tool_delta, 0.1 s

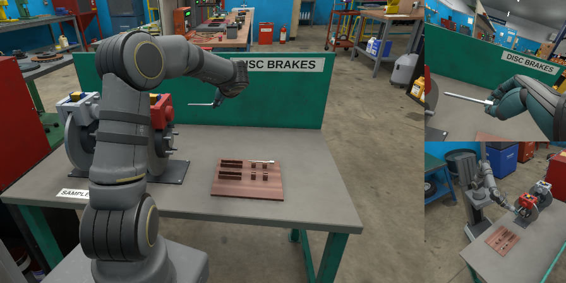R 3 333 826, -42 85 32, 37 -16 92, 7, tips 12 27 104, 18 47 106, 3 46 104. Base. Camera 1350, -2 50 87, 100 3 0

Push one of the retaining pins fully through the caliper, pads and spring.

R532496506499501500493t503509497i499493498m500500500 B500500500
